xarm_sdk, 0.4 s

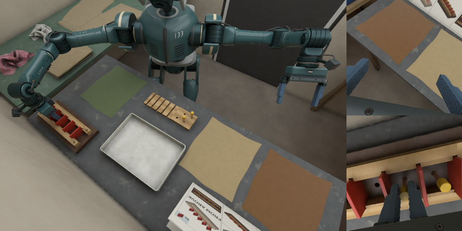R 484 -510 872, 0 1 -100, -48 -88 0, 13. L 422 520 1050, 67 0 -74, 0 -100 0, 110. Base. Camera 815 136 1576, -49 -9 -87, -12 99 -4
right.set_servo_cartesian([483.6, -509.6, 871.8, -179.8, 0.3, -28.6])
right.set_gripper_position(104)
left.set_servo_cartesian([422.0, 520.5, 1049.7, -179.8, -42.3, -0.2])
left.set_gripper_position(850)
base.move(0.0, 0.0, 0.0)

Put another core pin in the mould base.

right.set_servo_cartesian([483.7, -509.7, 870.1, -179.7, 0.3, -28.6])
right.set_gripper_position(188)
left.set_servo_cartesian([422.2, 520.2, 1049.7, -179.8, -42.3, -0.2])
